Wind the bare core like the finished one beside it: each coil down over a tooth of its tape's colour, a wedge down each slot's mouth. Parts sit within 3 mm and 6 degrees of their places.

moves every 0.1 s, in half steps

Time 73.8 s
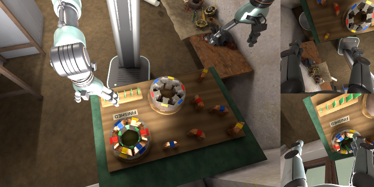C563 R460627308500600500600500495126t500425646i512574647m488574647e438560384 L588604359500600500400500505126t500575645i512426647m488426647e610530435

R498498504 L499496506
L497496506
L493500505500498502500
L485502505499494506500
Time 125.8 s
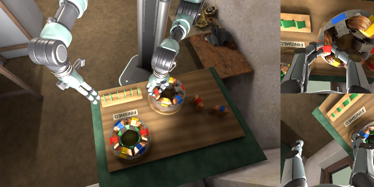C563 R439634320500600500591500458126t500425646i512574647m488574647e448566399 L521660334499600497597501525019t500519646i512483647m488483647e554606408

L510466501t500503499i500496499m500496499
L524464500502498500500t500507500i500492500m500492500
L551470495502496500500t500510500i500490500m500490500
L578480488502496500500
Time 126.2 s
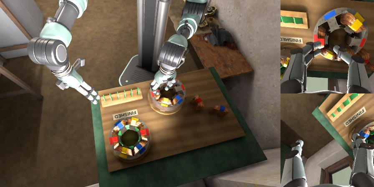C563 R439634320500600500591500458126t500425646i512574647m488574647e448566399 L528653333499600498596501527036t500527646i512474647m488474647e561606406

L594490486502494500500
L602494484500492500500
L606496485500492500500
L606498483500494500500
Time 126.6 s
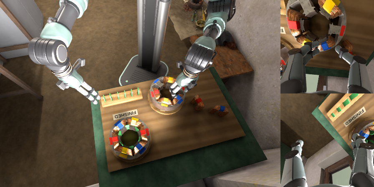C563 R439634320500600500591500458126t500425646i512574647m488574647e448566399 L550652329499600499595501531042t500530646i512471647m488471647e585600401

L602502484502494500500
L600506486502492498500
L584514489
L565520491500496500500
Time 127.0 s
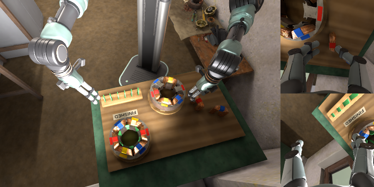C563 R439634320500600500591500458126t500425646i512574647m488574647e448566399 L570655326500600500594500535042t500530646i512471647m488471647e603588397

L543522496500496500500
L520522500
L504516502
L500508502
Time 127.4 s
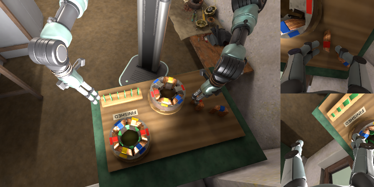C563 R439634320500600500591500458126t500425646i512574647m488574647e448566399 L574659325500600500593500537042t500530646i512471647m488471647e605587397

hold
hold
hold
L498504504t500495500i500506500m500505500
L496512504
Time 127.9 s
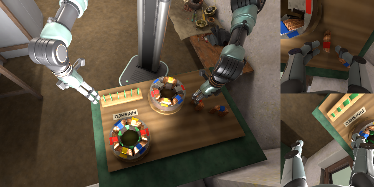C563 R439634320500600500591500458126t500425646i512574647m488574647e448566399 L574660325500600500593500537038t500528646i512474647m488473647e605587398

L496520502t500495500i500506500m500505500
L498524502500498500500t500495500i500506500m500505500
L498524502t500495500i500506500m500505500
L500516502t500495500i500506500m500505500
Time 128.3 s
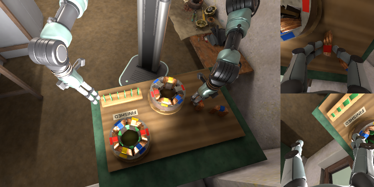C563 R439634320500600500591500458126t500425646i512574647m488574647e448566399 L573666325500600500593500538025t500522646i512481647m488479647e601590398

L500508504t500495500i500506500m500505500
Lt500495500i500506500m500505500
Lt500495500i500503500m500505500
L500498502t500501500i500501499m500505500
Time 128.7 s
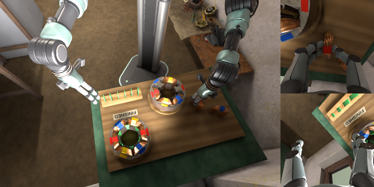C563 R439634320500600500591500458126t500425646i512574647m488574647e448566399 L573667325500600500593500538018t500518646i512484648m488483647e600591398

L500498502t500496499i500505498m500503499
Lt500492497i500508497m500505498
Lt500487495i500510497m500507497
hold
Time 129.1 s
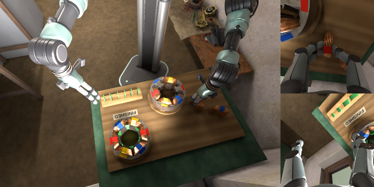C563 R439634320500600500591500458126t500425646i512574647m488574647e448566399 L573667325500600500593500538016t500518646i512485647m488484647e600591398

L500496502i500510497m500508497
L500490502
L498480504
L496454504498502500500
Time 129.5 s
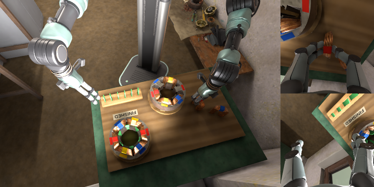C563 R439634320500600500591500458126t500425646i512574647m488574647e448566399 L573664325500600500593500538016t500518646i512485647m488484647e601590398

L495432506498506500500
L491418507500508500500
L485418512500508502500
L478428518500506502500
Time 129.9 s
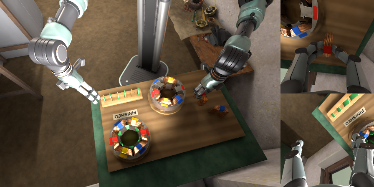C563 R439634320500600500591500458126t500425646i512574647m488574647e448566399 L571648327499600499595501532016t500518646i512485647m488484647e610583397

L471438523500506502500
L465454529500506500500
L457468532500506500500
L441482542500506502500
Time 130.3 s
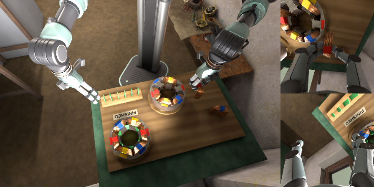C563 R439634320500600500591500458126t500425646i512574647m488574647e448566399 L563640333499600499596501528016t500518646i512485647m488484647e612580397

L431494549500508502500
L437506548500508500500
L450512537500506500500
L472518521
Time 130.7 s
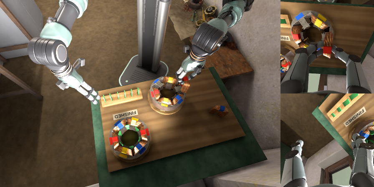C563 R439634320500600500591500458126t500425646i512574647m488574647e448566399 L551642341498600499597502524016t500518646i512485647m488484647e601592404

L491522507
L500518502
L502508502
hold
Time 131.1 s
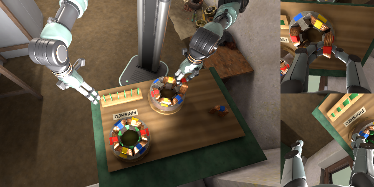C563 R439634320500600500591500458126t500425646i512574647m488574647e448566399 L551646341498600499597502523016t500518646i512485647m488484647e597595407

hold
L498496504
hold
hold
L498496502500498502500
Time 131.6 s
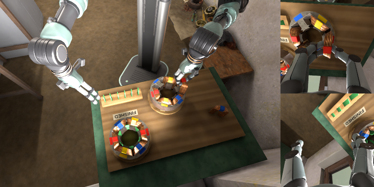C563 R439634320500600500591500458126t500425646i512574647m488574647e448566399 L551646341498600499597502523016t500518646i512485647m488484647e597595407

L496498504500496502500
L498500504
hold
L500500504
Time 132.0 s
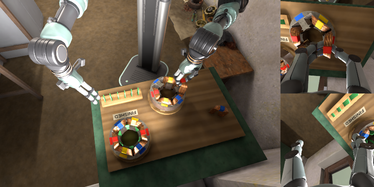C563 R439634320500600500591500458126t500425646i512574647m488574647e448566399 L550647341497600499597503525016t500518646i512485647m488484647e597595407

L500502504
L500506502
L500510502
L498518502
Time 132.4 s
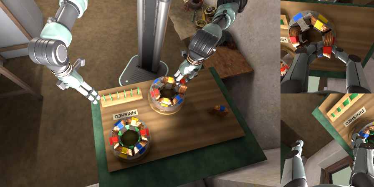C563 R439634320500600500591500458126t500425646i512574647m488574647e448566399 L550649342497600500597503525016t500518646i512485647m488484647e596595408

L498528504
L500536504
L500540502
L500534502
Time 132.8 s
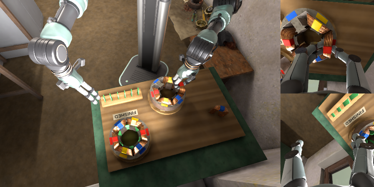C563 R439634320500600500591500458126t500425646i512574647m488574647e448566399 L550657342497600500597503525016t500518646i512485647m488484647e593598410

L498526502
L500516504500500500500
L500506502
L500500502
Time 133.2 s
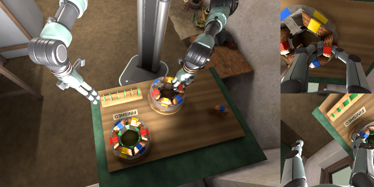C563 R439634320500600500591500458126t500425646i512574647m488574647e448566399 L550661342497600500597503525016t500518646i512485647m488484647e591599411

hold
hold
Lt500494498i500505498m500504498
L498492502t500501500i500501500m500501500
L500482502t500502500i500498500m500499500
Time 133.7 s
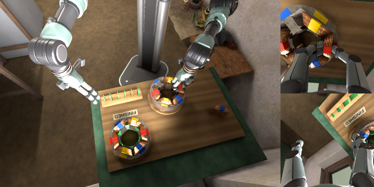C563 R439634320500600500591500458126t500425646i512574647m488574647e448566399 L550661342497600500597503525018t500519646i512484648m488484647e591599411

L502472502500498500500t500502500i500497500m500497500
L510464499500492500500t500503500i500496500m500496500
L523462490500484500500t500507500i500491500m500492500
L551470475500470498500t500509500i500488500m500489500
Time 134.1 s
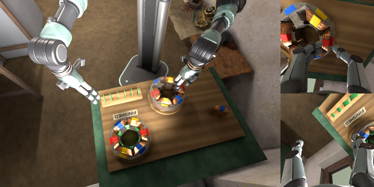C563 R439634320500600500591500458126t500425646i512574647m488574647e448566399 L554654340497600499594503534029t500524646i512478648m488478647e596596408

L574480463500458498500i500491499
L589490455500452500500
L591494453500448500500
L593496451500446498500
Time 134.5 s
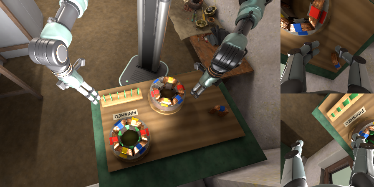C563 R439634320500600500591500458126t500425646i512574647m488574647e448566399 L573652329498600499576502565042t500529646i512471647m488471647e611582400

L595498452500446498500
L593500453500448498500
L589504455500450498500
L579512460500456500500
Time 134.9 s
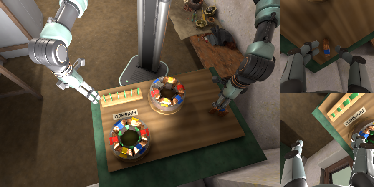C563 R439634320500600500591500458126t500425646i512574647m488574647e448566399 L592653319500600500546500589042t500530646i512471647m488471647e616574393

L561520470500464500500
L536524484500476498500
L517524494500486498500
L504516500
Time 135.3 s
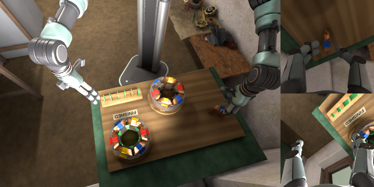C563 R439634320500600500591500458126t500425646i512574647m488574647e448566399 L599659315500600500532500595042t500530646i512471647m488471647e613576390

L500508502
hold
hold
hold
L498504504t500494500i500505500m500506500
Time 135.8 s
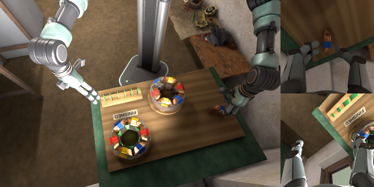C563 R439634320500600500591500458126t500425646i512574647m488574647e448566399 L599660315500600500532500595042t500529646i512471647m488471647e612577390

L496512504
L496520502t500494500i500505500
L498524502500498500500t500494500i500505500m500506500
L500522502t500494500i500505500m500506500
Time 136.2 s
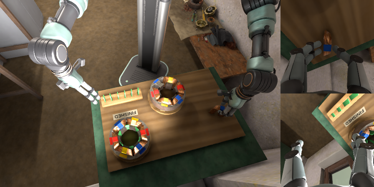C563 R439634320500600500591500458126t500425646i512574647m488574647e448566399 L599665315500600500531500595027t500521646i512477647m488478647e609580390

L498516504t500494500i500505500m500506500
L500508504t500494500i500505500m500506500
L500502504t500500499i500505500m500506500
Li500505500m500501500
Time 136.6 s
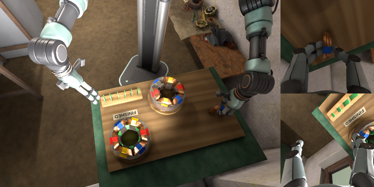C563 R439634320500600500591500458126t500425646i512574647m488574647e448566399 L599666315500600500531500595019t500518646i512482647m488483647e607582390

Lt500496499i500501500m500502499
Lt500490498i500502499m500504498
Lt500486496i500505498m500507497
Lt500487495i500508497m500509497
Lm500511497
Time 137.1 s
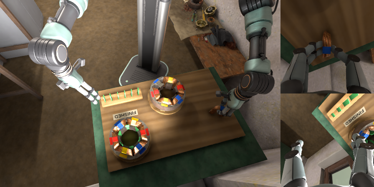C563 R439634320500600500591500458126t500425646i512574647m488574647e448566399 L599667315500600500531500595016t500516645i512482647m488483647e607582390

L498496502t500489496i500509497
L498490502
L500476502m500510496
L502448502
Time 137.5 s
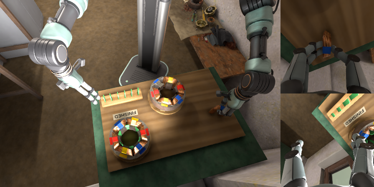C563 R439634320500600500591500458126t500425646i512574647m488574647e448566399 L599665315500600500531500595016t500516646i512482647m488483647e608581390

L502420502
L500398502498500500500
L498392504498502500500
L489410507500510500500
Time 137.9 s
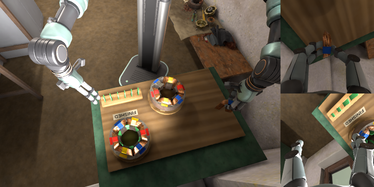C563 R439634320500600500591500458126t500425646i512574647m488574647e448566399 L599646315500600499532501595016t500516646i512483647m488483647e620566389

L476434514502524500500
L447460527500546502500
L417480540500566502500
L401490548500576500500
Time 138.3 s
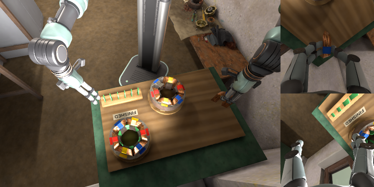C563 R439634320500600500591500458126t500425646i512574647m488574647e448566399 L588637319500600500560501580016t500516646i512483647m488483647e624558389

L398494550498578500500
L396496550498580502500
L396496550500582502500
L394496549500582500500
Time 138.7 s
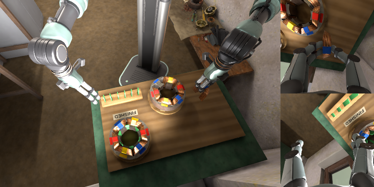C563 R439634320500600500591500458126t500425646i512574647m488574647e448566399 L566637330499600499594501533016t500516646i512483647m488483647e615576394

L397496548500580500500
L392496549500582502500
L394496549500580502500
L396498550500580500500
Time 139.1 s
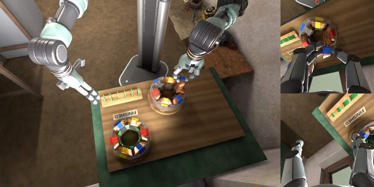C563 R439634320500600500591500458126t500425646i512574647m488574647e448566399 L545637340498600500597502475016t500516646i512483647m488483647e591597403

L399504548500580500500
L415514542500568500500
L434524533500556500500
L466530519500532500500
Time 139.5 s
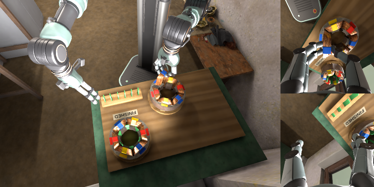C563 R439634320500600500591500458126t500425646i512574647m488574647e448566399 L526641348498600501572502431016t500516646i512483647m488483647e561607415

L489530507
L502522502500502500500
L502512502
L500502502
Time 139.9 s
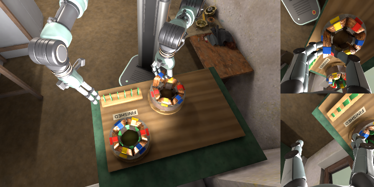C563 R439634320500600500591500458126t500425646i512574647m488574647e448566399 L525646349498600502569503427016t500516646i512483647m488483647e559607418

hold
hold
hold
L500498502498502500500
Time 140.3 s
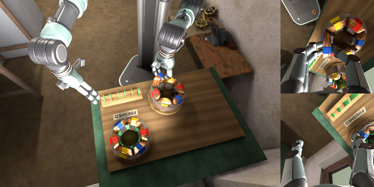C563 R439634320500600500591500458126t500425646i512574647m488574647e448566399 L525646349498600502569502427016t500516646i512483647m488483647e559607418

L500498502498504498500
L500502504
L498504504
L500508504
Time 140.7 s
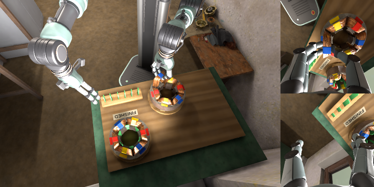C563 R439634320500600500591500458126t500425646i512574647m488574647e448566399 L525647349499600501567501426016t500516646i512483647m488483647e558607419

L500510502
L502520502
L500530502
L500538502
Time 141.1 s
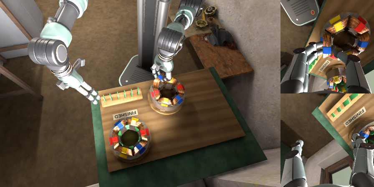C563 R439634320500600500591500458126t500425646i512574647m488574647e448566399 L525652349499600501568501426016t500516646i512483647m488483647e559607419

L500540504
L500534504
L500526502
L500516502
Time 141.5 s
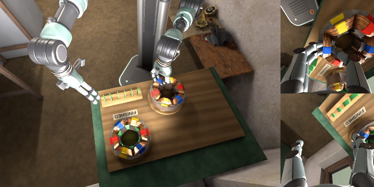C563 R439634320500600500591500458126t500425646i512574647m488574647e448566399 L525660349499600501568501426016t500516646i512483647m488483647e559607421

L500506502
L498500502
hold
L500496502t500489496i500509496
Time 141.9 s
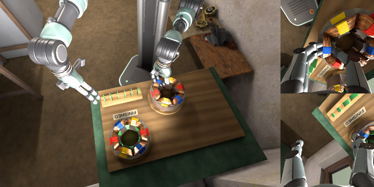C563 R439634320500600500591500458126t500425646i512574647m488574647e448566399 L525662349499600501568501426016t500516646i512483647m488483647e559607421

hold
Lt500492497i500507497m500507498
Lt500497499i500502499m500502499
L500494502t500501500i500499500m500499500
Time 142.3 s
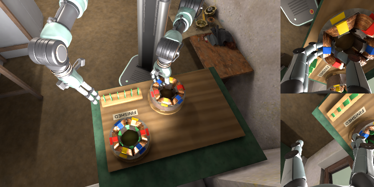C563 R439634320500600500591500458126t500425646i512574647m488574647e448566399 L525661349499600501568501426017t500516646i512482646m488483647e559607421

L500490502t500502500i500498501m500498500
L500482502t500503500i500497501m500497500
L500468502t500504500i500496500m500496500
L500458502t500506500i500495500m500495500
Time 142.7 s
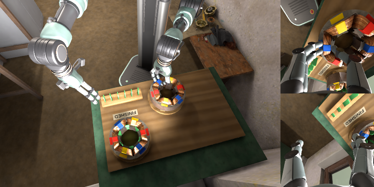C563 R439634320500600500591500458126t500425646i512574647m488574647e448566399 L525658349499600501568501426023t500520646i512479647m488480647e559607420

L500462502i500497500
L500470504
L500482504
hold
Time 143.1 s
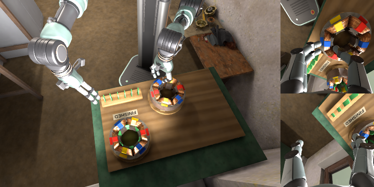C563 R439634320500600500591500458126t500425646i512574647m488574647e448566399 L525652349499600501568501426031t500524646i512477647m488476647e559607420

Lm500500499
hold
hold
B500493501
B500482504
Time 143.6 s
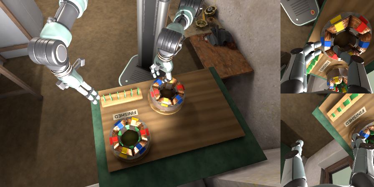C563 R439634320500600500591501458126t500425646i512574647m488574647e447566399 L524652350499600501568502426031t500524646i512477647m488476646e558607420

B501468507
B501456509
B502446510
B502440512
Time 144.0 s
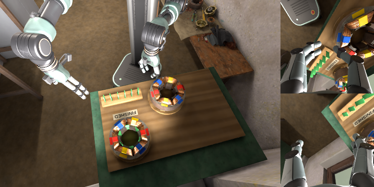C563 R424634326500600500592500460126t500425646i512574647m488574647e433566405 L508652358499600501570501428031t500524646i512477647m488476646e542607428

B502438513
B502436513
B502438513
B502443511
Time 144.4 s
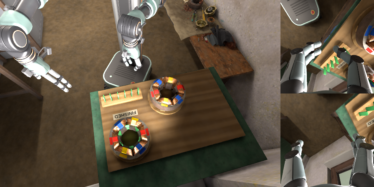C563 R404634334500600500593500464126t500425646i512574647m488574647e410566412 L488652369499600501572501431031t500524646i512477647m488476646e520607440

B502450510
B501460508
B501472506
B500485503
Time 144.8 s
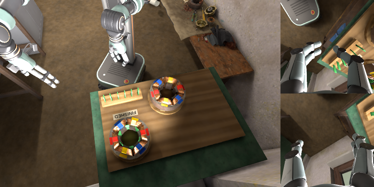C563 R391634338500600500594500466126t500425646i512574647m488574647e395566416 L474651374500600501574501433031t500524646i512477647m488476646e503607447

hold
hold
hold
hold
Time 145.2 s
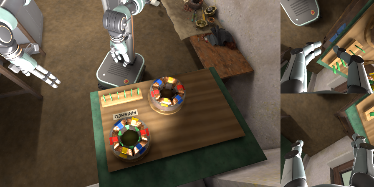C563 R393634337500600500594500466126t500425646i512574647m488574647e394566417 L476652374499600501574502433031t500524646i512477647m488476646e503607447

hold
hold
hold
hold
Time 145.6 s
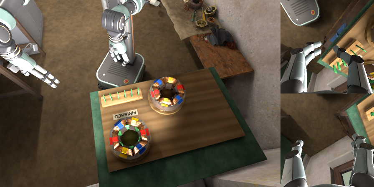C563 R392634338500600500594500466126t500425646i512574647m488574647e394566417 L475652374499600501574501433031t500524646i512477647m488476646e503607447

hold
L509498491500498502500t500494499i500506499m500504500
L518498478500496502500
L537498454500494504500i500505500
